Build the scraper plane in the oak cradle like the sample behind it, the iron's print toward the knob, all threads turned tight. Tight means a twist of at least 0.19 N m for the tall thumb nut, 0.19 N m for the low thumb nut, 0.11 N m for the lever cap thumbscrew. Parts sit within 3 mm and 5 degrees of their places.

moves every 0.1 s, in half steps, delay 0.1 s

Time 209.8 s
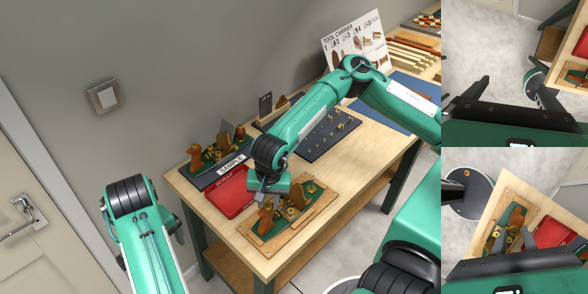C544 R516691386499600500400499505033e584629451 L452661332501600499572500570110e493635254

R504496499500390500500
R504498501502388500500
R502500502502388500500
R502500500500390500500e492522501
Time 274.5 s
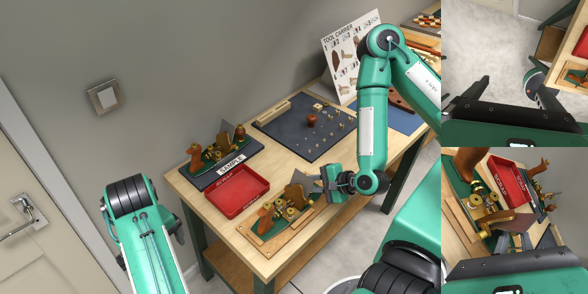C544 R548703414431554547484424563023e600610456 L452661331501600499572500570110e493635254

R502502498478490480500
R504504497466484471500
R504504497457480465500e601504573
R506506497454478461500
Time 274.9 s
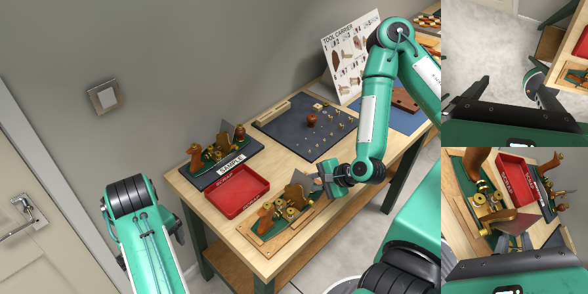C544 R548703414436569534470437571023e611609464 L453661332501600500572500570110e493635254

R505504495454478461500
R505504495453478464500
R505504495453478464500
R503502495455478463500
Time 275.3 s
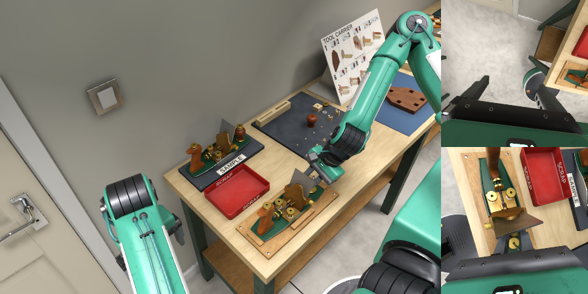C544 R548704413457590497443476579023e629613477 L452661331501600500572500570110e493635254

R505502495454478461500
R505502495453478462500
R506500497453478462500
R506500497455480463500
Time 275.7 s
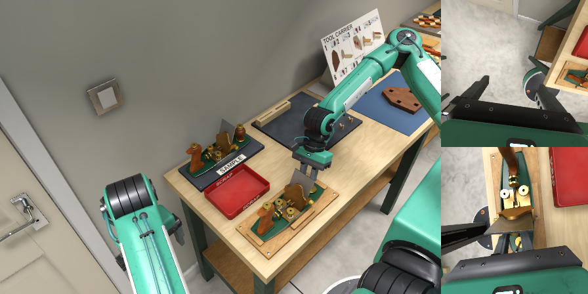C544 R549704412488591461430520568023e630632487 L452661331501600500572500570110e493635254

R506500497455480463500
R506500497454478461500e451578497
R506498497454478461500
R506498499454478461500
